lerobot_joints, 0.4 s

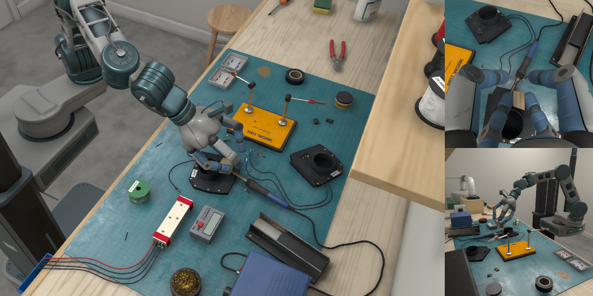R joints 16 106 22 93 -34 31 114, 100 -565 1006, 19 -62 -76, -83 31 -46, 38, tips 0 -33 157, 33 0 157, 0 24 163, -24 0 163. Torso joints 546. Camera -452 -785 1747, 59 26 -76, 44 -90 3
{"j1.pos": 15.6, "j2.pos": 105.5, "j3.pos": 21.7, "j4.pos": 93.1, "j5.pos": -33.9, "j6.pos": 30.8, "j7.pos": 113.6, "grip.pos": 24, "thumb_x.pos": 0.0, "thumb_y.pos": -33.3, "thumb_z.pos": 157.5, "index_x.pos": 33.0, "index_y.pos": 0.0, "index_z.pos": 157.4, "middle_x.pos": 0.0, "middle_y.pos": 23.9, "middle_z.pos": 163.1, "ring_x.pos": -23.9, "ring_y.pos": 0.0, "ring_z.pos": 163.0, "t1.pos": 546.2}

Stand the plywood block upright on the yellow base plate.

{"j1.pos": 16.5, "j2.pos": 104.7, "j3.pos": 21.1, "j4.pos": 92.0, "j5.pos": -34.5, "j6.pos": 32.6, "j7.pos": 114.8, "grip.pos": 15, "thumb_x.pos": 0.0, "thumb_y.pos": -33.5, "thumb_z.pos": 157.5, "index_x.pos": 33.3, "index_y.pos": 0.0, "index_z.pos": 157.5, "middle_x.pos": 0.0, "middle_y.pos": 19.2, "middle_z.pos": 161.7, "ring_x.pos": -19.2, "ring_y.pos": 0.0, "ring_z.pos": 161.6, "t1.pos": 546.2}
